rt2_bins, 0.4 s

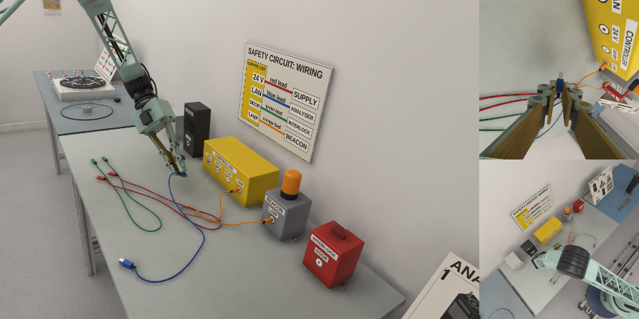R 680 -328 85, -27 -72 -64, 27 -70 66, 12. Base. Camera -106 -872 626, 82 34 -46, 43 -90 11

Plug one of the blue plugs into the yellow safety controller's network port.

0 155 139 129 73 111 120 255 128 128 128
